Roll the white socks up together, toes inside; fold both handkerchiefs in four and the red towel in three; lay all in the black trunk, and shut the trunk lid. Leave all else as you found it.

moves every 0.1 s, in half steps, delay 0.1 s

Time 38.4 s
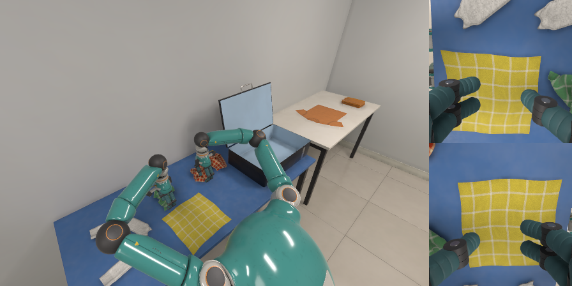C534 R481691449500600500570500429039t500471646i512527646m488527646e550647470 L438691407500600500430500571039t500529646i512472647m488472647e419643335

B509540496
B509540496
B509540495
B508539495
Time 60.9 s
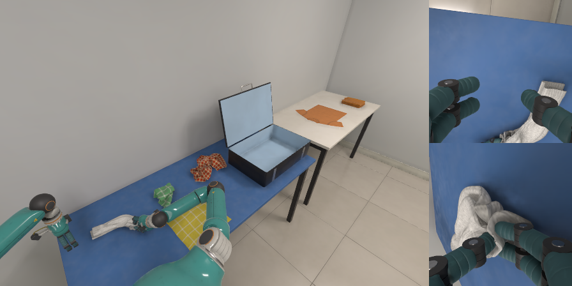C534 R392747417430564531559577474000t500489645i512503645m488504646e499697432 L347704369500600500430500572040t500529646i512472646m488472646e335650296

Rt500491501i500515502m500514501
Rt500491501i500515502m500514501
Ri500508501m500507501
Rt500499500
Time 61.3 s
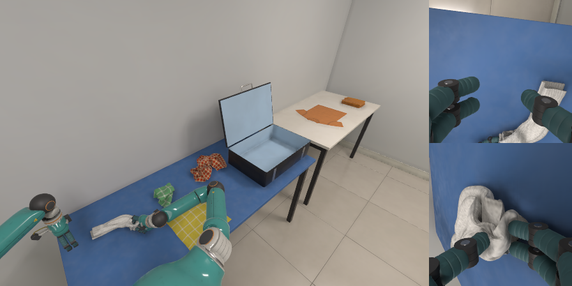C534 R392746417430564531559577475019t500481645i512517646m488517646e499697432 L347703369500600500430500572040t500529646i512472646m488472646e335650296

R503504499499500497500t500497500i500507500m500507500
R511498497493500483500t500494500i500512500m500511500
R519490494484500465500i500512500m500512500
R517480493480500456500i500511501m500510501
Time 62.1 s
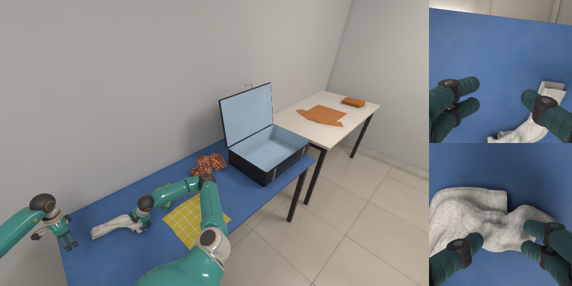C534 R395740416462591517584541464036t500476645i512529646m488527646e489684433 L347703369500600500430500572040t500529646i512472646m488472646e335650296

R454462519482494457500t500497501i500499500m500501500e398468474
R444464521485492463500t500492502i500503501m500504501
R443474522488490467500t500492501
R450480522489492474500
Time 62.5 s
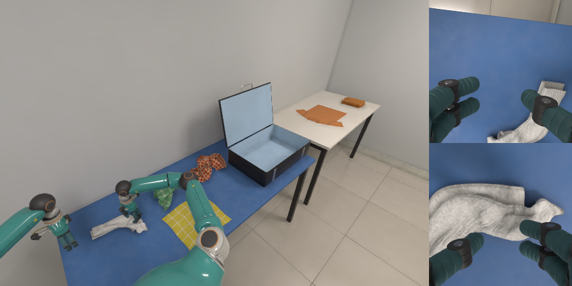C534 R384732420494600503594507467039t500472646i512528647m488528647e462676425 L347704369500600500430500572040t500529646i512472646m488472646e335649296

R473488513494496486500
R493496505m500501500
hold
hold
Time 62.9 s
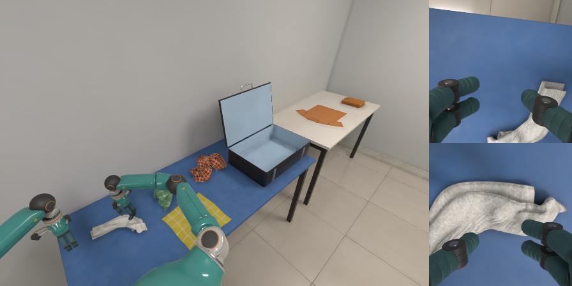C534 R381731422501600499595499469042t500470645i512528647m488528647e455675421 L347704369500600500430500572040t500529646i512472646m488472646e335649296

hold
R514522494500506500500t500501500i500499500m500499500
R531542489500510500500
R534552486500510500500
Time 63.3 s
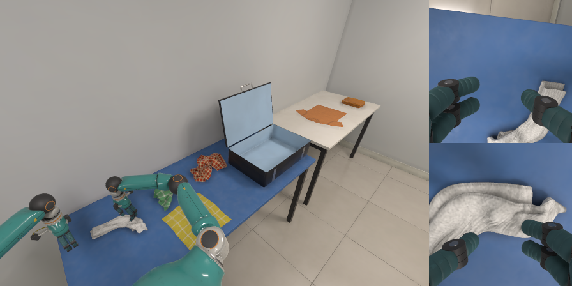C534 R384735420500600500594500465041t500470645i512528647m488528647e458677423 L347704369500600500430500572040t500529646i512472646m488472646e335649296

R529548488500508500500
R521544491500506500500
R513540496500504500500
R505536498500502500500
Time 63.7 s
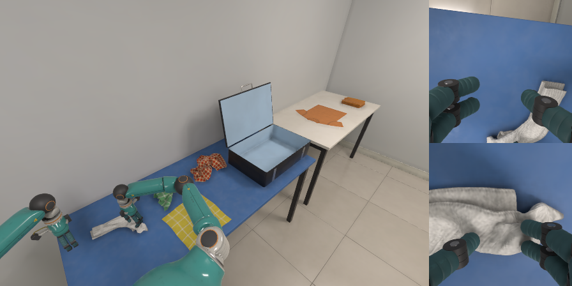C534 R389745419500600500592500461040t500471645i512528647m488528647e462682425 L347704369500600500430500572040t500529646i512472646m488472646e335649296

R501534498
R498520499
hold
hold
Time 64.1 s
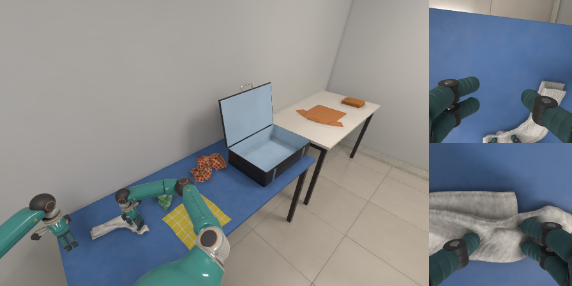C534 R389749418500600500592500460040t500471645i512528647m488528647e462684425 L347703369500600500430500572040t500529646i512472646m488472646e335649296

R500504500
Rt500504500i500496500m500496500
R500504500i500495500m500495500
Rt500504500i500495500m500495500
Rt500504500i500495500m500495500
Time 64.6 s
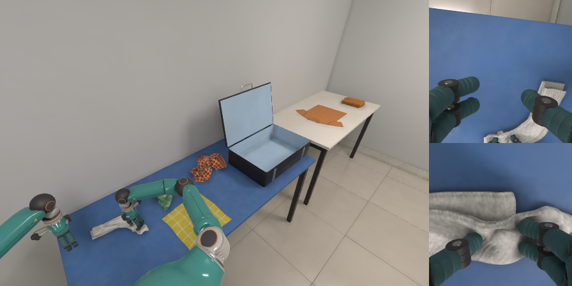C534 R388749418500600500592500460034t500474645i512524647m488525647e462684425 L347704369500600500430500572040t500529646i512472646m488472646e335649296

Rt500504500i500495500m500495500
Rt500504500i500495500m500495500
Rt500504500i500495500m500495500
Rt500504500i500495500m500495500
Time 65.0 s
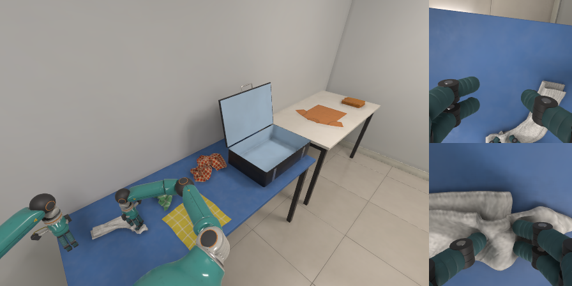C534 R388749418500600500592500460024t500478645i512519647m488519647e462684425 L347704369500600500430500572040t500529646i512472646m488472646e335649296

Rt500504501i500495500m500494500
Rt500504501i500495500m500494500
Rt500505500i500494500m500494500
Rt500506500i500494500m500494500
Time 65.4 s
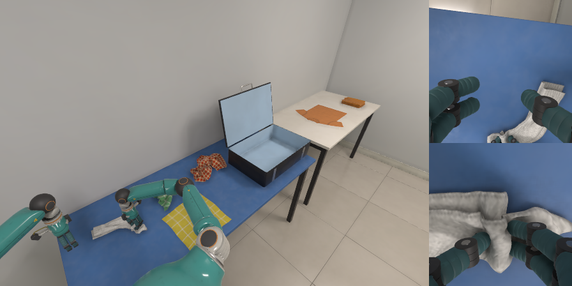C534 R388749418500600500592500460013t500483646i512513647m488512647e462684425 L347704369500600500430500572040t500529646i512472646m488472646e335649296

Rt500506500i500494500m500494500
Rt500506499i500494499m500493499
Rt500501499i500493499m500493499
Ri500493499m500492499
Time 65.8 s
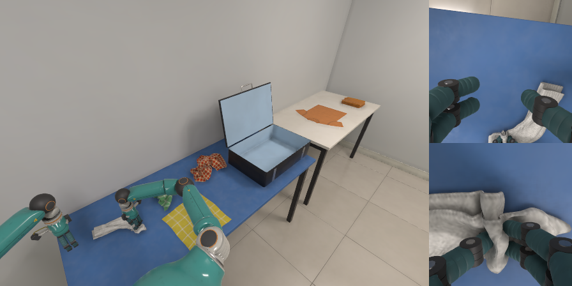C534 R388749418500600500592500460007t500485646i512509648m488508648e462684425 L347704369500600500430500572040t500529646i512472646m488472646e335649296

Ri500493499m500492499
Ri500492499
Rt500509497i500493496m500492496
Rt500522490i500483491m500483490
Rt500533482i500475485m500474484
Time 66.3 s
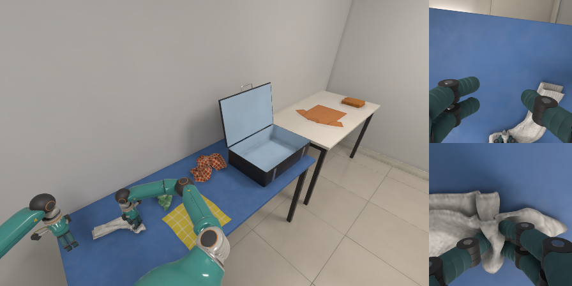C534 R389749418500600500592500460004t500484646i512505647m488504648e462684425 L347703369500600500430500572040t500529646i512472646m488472646e335649296

Rt500535479i500474484m500473483
Ri500474484
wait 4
R487486504509498523500
R472470510518496543500
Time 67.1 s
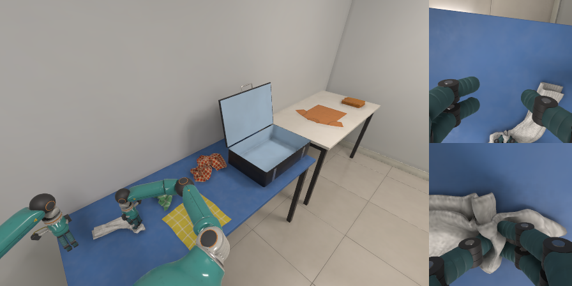C534 R388749419498600501592502460002t500485645i512504647m488504647e464684426 L347704369500600500430500572040t500529646i512472646m488472646e335649296

R468460515521494554500
R466460514521494554500
R468464513521496554500
R474470511521498556500
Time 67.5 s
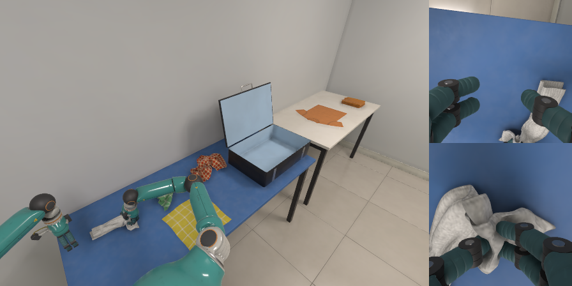C534 R381741421465593514586538466001t500485645i512504646m488503647e474683430 L347703369500600500430500572040t500529646i512472646m488472646e335649296

R480476508521498556500
R483480507521498556500
R486484506522500557500
R487486504520500553500
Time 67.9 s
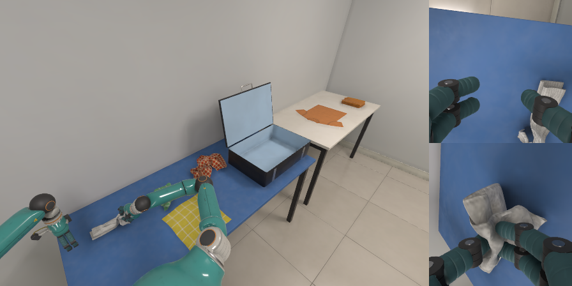C534 R376735423431568526564573476001t500485645i512503646m488503646e486689432 L347703369500600500430500572040t500529646i512472646m488472646e335649296

R490490502515500537500
R495496502509500521500e516558490
R489498487506496514500i500476486m500475485e510598476
R490500484505496512500e510652446
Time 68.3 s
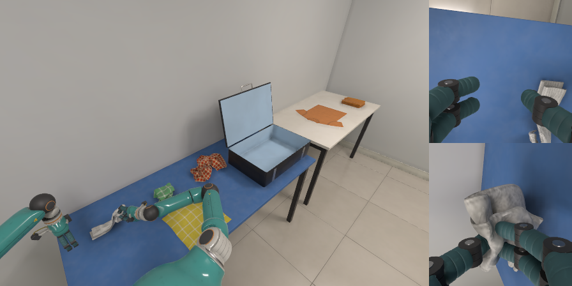C534 R373732424415542531540591485001t500485645i512503645m488502646e493709429 L347704369500600500430500572040t500529646i512472646m488472646e335650296

R499500497505500512500e509678414
R501500503505500512500e494678386
R506506505503502511500e478664360
R521520504502504510500e477640341
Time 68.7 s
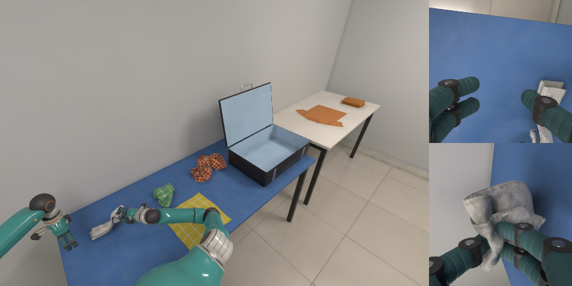C534 R372732422411535531533594489000t500485645i512503645m488502646e493736414 L347704369500600500430500572040t500529646i512472646m488472646e335650296

R501504503501500498500
hold
hold
hold
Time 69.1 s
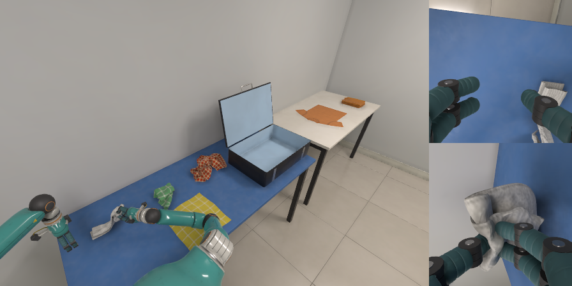C534 R372730423412534532533594491000t500485645i512503645m488502646e493738413 L347704369500600500430500572040t500529646i512472646m488472646e335650296

hold
hold
hold
R498500504493502487500
R495498506486502470500
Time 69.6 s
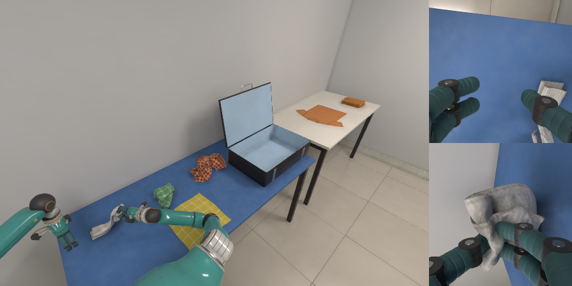C534 R372731424412535532534594490000t500485645i512503645m488502646e493738413 L347703369500600500430500572040t500529646i512472646m488472646e335650296

R494496508483502464500
R494498508484504465500
R497498505491502477500
hold
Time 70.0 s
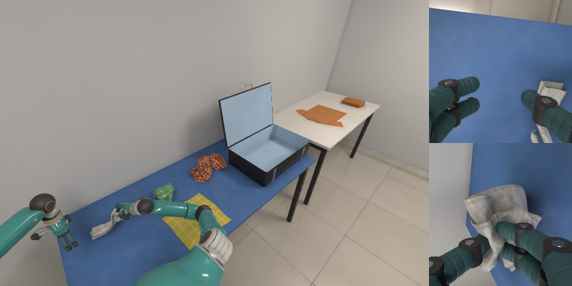C534 R371730425424559529555581479000t500485645i512503646m488502646e483728419 L347703369500600500430500572040t500529646i512472646m488472646e335650296

hold
hold
hold
Re504484509
Re512458524
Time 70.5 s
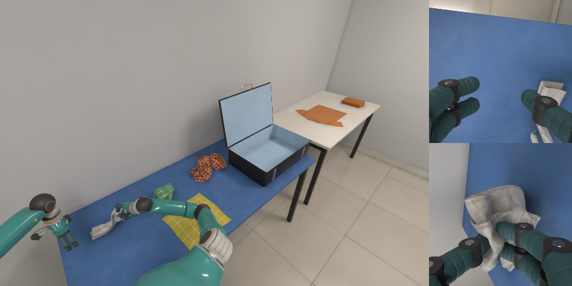C534 R371731425425560528556580479000t500485645i512503646m488502646e482725420 L347704369500600500430500572040t500529646i512472646m488472646e335650296

Re516440535
R500500500e514434534
Re512434529
Re509428525
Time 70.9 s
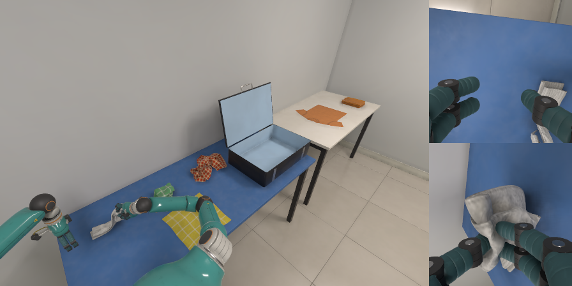C534 R371731425425560528556580479000t500485645i512503646m488502646e485716426 L347704369500600500430500572040t500529646i512472646m488472646e335650296

R502500501e507430522
Re504432518
Re500434513
R499498502500500500500e497434510
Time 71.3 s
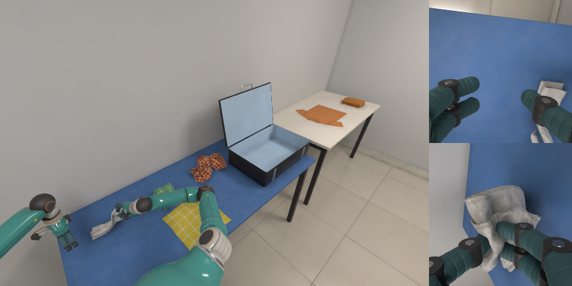C534 R371731425425560528556580479000t500485645i512503646m488502646e486701430 L347704369500600500430500572040t500529646i512472646m488472646e335650296

Re496434507
Re495452504
hold
hold
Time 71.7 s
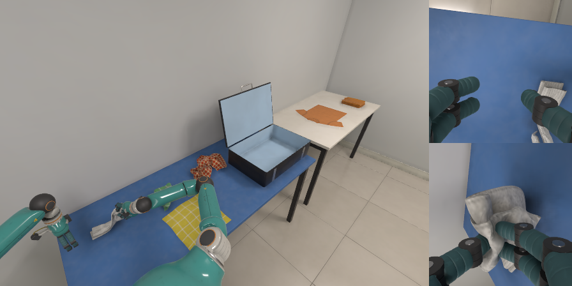C534 R371730425425560528556580479000t500485645i512503646m488502646e485688432 L347704369500600500430500572040t500529646i512472646m488472646e335650296

hold
hold
R516518495
R531534489499500497500
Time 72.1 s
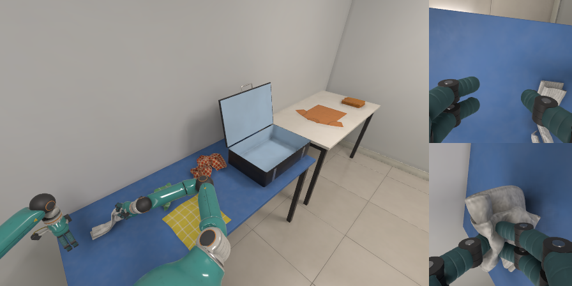C534 R371730425425560528556580479000t500485645i512503646m488502646e485688432 L347703369500600500430500572040t500529646i512472646m488472646e335650296

R540538487
R541532485498500495500e524502501
R545528483497500492500
R544524480496500491500
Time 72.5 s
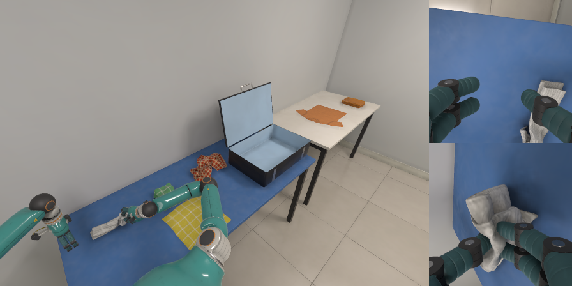C534 R379738422427562527558578478000t500485645i512503646m488503646e491690433 L347703369500600500430500572040t500529646i512472646m488472646e335650296

R545526483496500491500
R544524485497500489500
R542526484495500488500
R537528485495500488500
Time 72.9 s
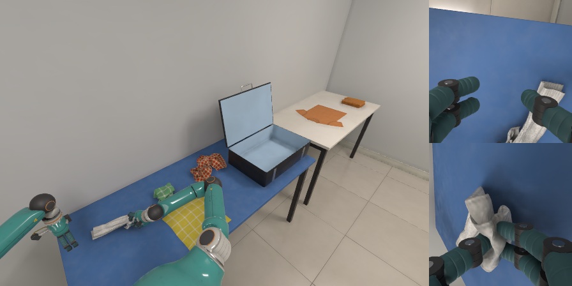C534 R390744418432568526564573476001t500485645i512503646m488503646e497690433 L347704369500600500430500572040t500529646i512472646m488472646e335650296

R523520491
R508506497
hold
hold
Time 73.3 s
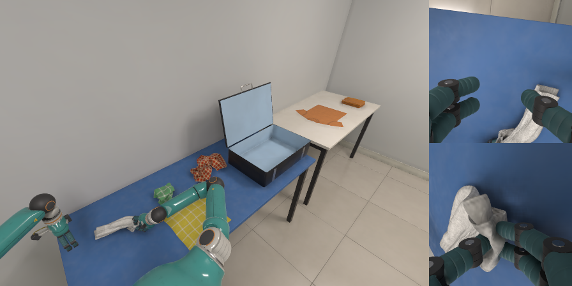C534 R394747417435572524567570475001t500485645i512503646m488503646e499691433 L347704369500600500430500572040t500529646i512472646m488472646e335650296

hold
Rt500531482i500479487m500478486
Rt500518491i500492494m500492494
Rt500502498i500509499m500509499
Rt500495501i500514501m500515501
Rt500494501i500514501m500514501
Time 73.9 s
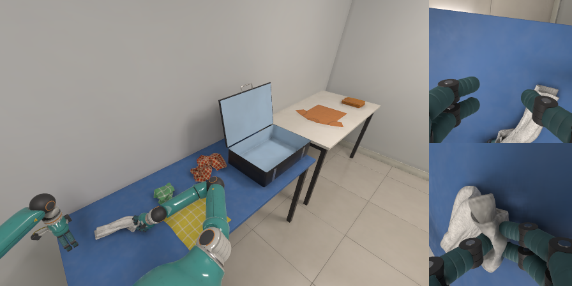C534 R394747417435572524567570475005t500486644i512509645m488508646e499690433 L347704369500600500430500572040t500529646i512472646m488472646e335650296

Rt500494501i500511501m500511500
Rt500498500i500503500m500503500
hold
R505498498496500491500t500494500i500506500m500507500
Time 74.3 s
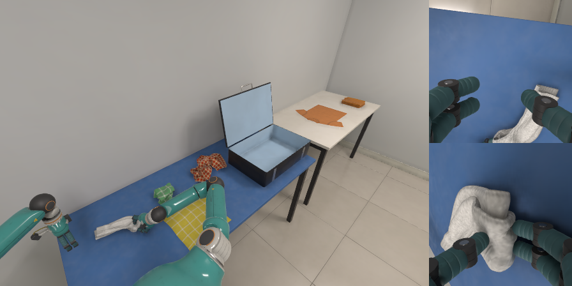C534 R394747417435572524567570475022t500480645i512520646m488519646e499690433 L347704369500600500430500572040t500529646i512472646m488472646e335650296

R516490495491500475500e483456502
R517478493486500461500m500506500
R511468497485500456500i500502500m500502500
R498464499484498453500
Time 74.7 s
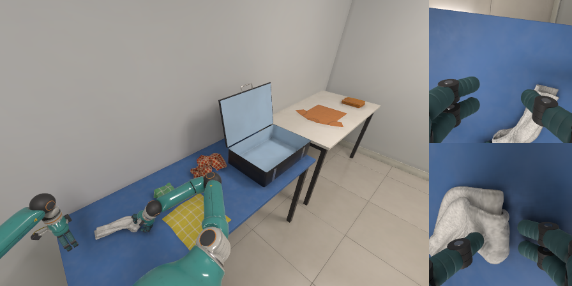C534 R397744415450585518579553470034t500475645i512525646m488525646e495683433 L347703369500600500430500572040t500529646i512472646m488472646e335650296

R485460503485496456500
R470458505486490457500t500496500i500504500m500504500
R461462506489480460500
R452466506490474463500m500503500
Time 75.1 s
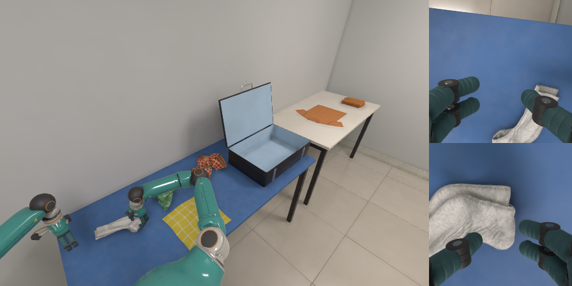C534 R393735417483598506595518474039t500472646i512528646m488528646e475674430 L347704369500600500430500572040t500529646i512472646m488472646e335650296

R446472508493470467500
R456480506494474477500t500499500
R479490505497486489500
hold
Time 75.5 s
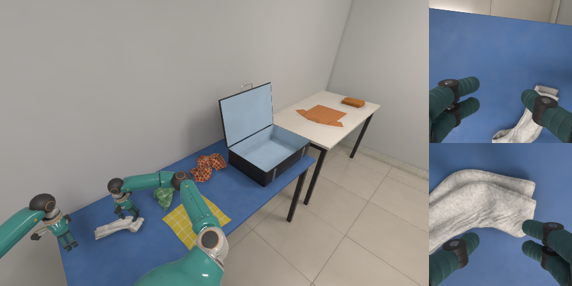C534 R384731418500600499600500490042t500470646i512529646m488529646e459672423 L347704369500600500430500572040t500529646i512472646m488472646e335650296

hold
hold
hold
R498524504501502498500t500501500
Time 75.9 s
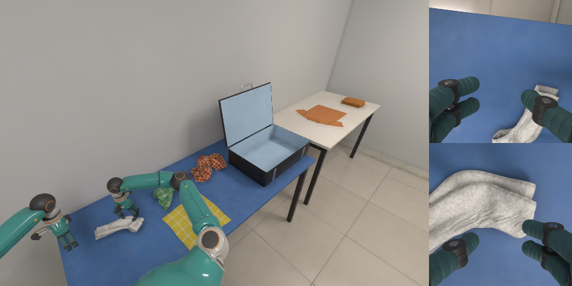C534 R385731418500600500600500490042t500470646i512529646m488529646e459672423 L347704369500600500430500572040t500529646i512472646m488472646e335650296

R497548505501504494500t500504499i500497500m500497500
R497556505499506493500t500501500i500500501m500500501
R498548504500504496500i500499500m500499500
R498542504499502497500
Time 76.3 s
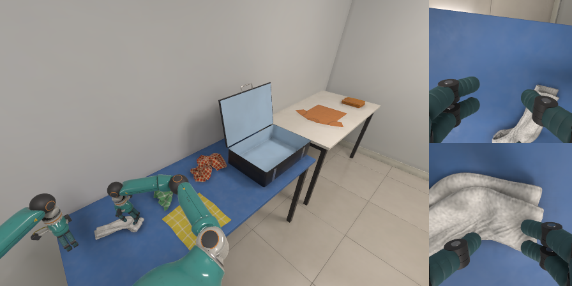C534 R384741419504600499599496487040t500472645i512528647m488528647e456678422 L347704369500600500430500572040t500529646i512472646m488472646e335650296

R499538502
R500534500
R500530500
R500518500
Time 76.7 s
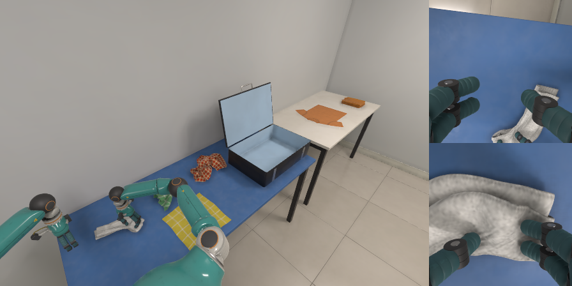C534 R384748419505600499599495487039t500471645i512528647m488527646e455681422 L347704369500600500430500572040t500529646i512472646m488472646e335650296

hold
Rm500501500
hold
Rm500501501
Rt500505500i500496501m500496501
hold
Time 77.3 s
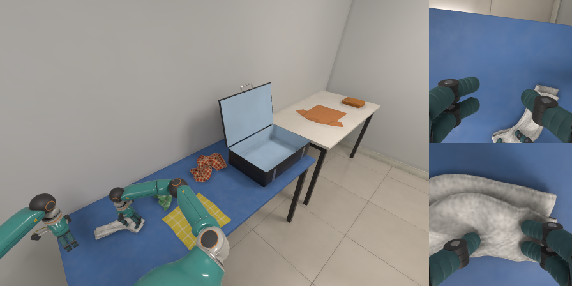C534 R384748419505600499599495487039t500471645i512528646m488528646e455682422 L347704369500600500430500572040t500529646i512472646m488472646e335650296

Rt500505500i500495500m500495500
Rt500505500i500495500m500495500
Rt500505500i500495500m500495500
Rt500505500i500495500m500495500
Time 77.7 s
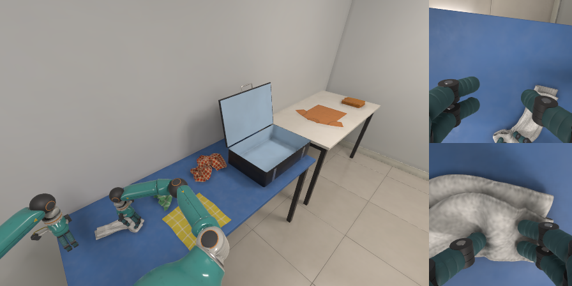C534 R384748419505600499599495487029t500478646i512524646m488523647e455682422 L347704369500600500430500572040t500529646i512472646m488472646e335650296

Rt500505500i500495500m500495500
Rt500505500i500495500m500495500
Rt500505500m500495500
Rt500505500i500496500m500495500
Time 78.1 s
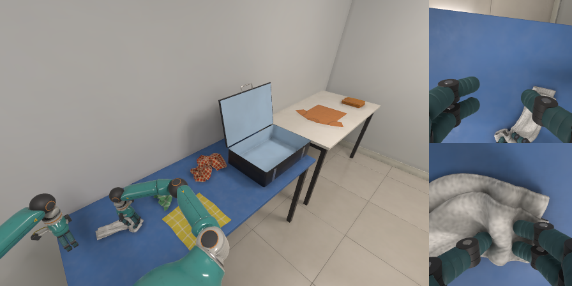C534 R384748419505600499599495487019t500483646i512520646m488518646e455682422 L347703369500600500430500572040t500529646i512472646m488472646e335650296

Rt500506499i500496500m500495500
Rt500506499i500496500m500495500
Rt500506499i500496500m500495500
Rt500505500i500496500m500495500
Rt500505500i500496500m500495500
Rt500501499i500498500m500499499
Rt500514493i500490497m500489496
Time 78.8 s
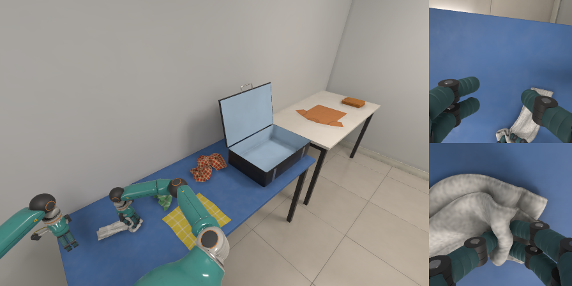C534 R384748419505600499599495487009t500489647i512517647m488513647e455681422 L347703369500600500430500572040t500529646i512472646m488472646e335650296

Rt500526485i500480492m500479491
Rt500533478i500474487m500472486
Ri500476488m500473486
Ri500477489
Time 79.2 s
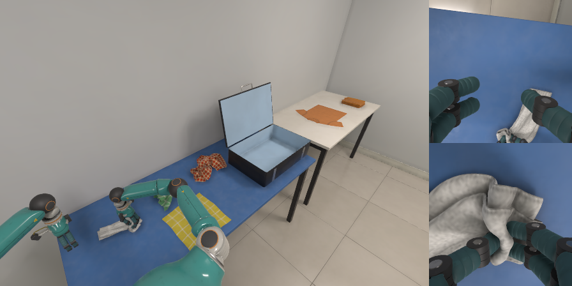C534 R384748419505600499599495487002t500493645i512512645m488512646e455682422 L347703369500600500430500572040t500529646i512472646m488472646e335650296

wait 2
R489496499501488521500
R479486496499476540500
R477480497499470549500
R475476496498470551500
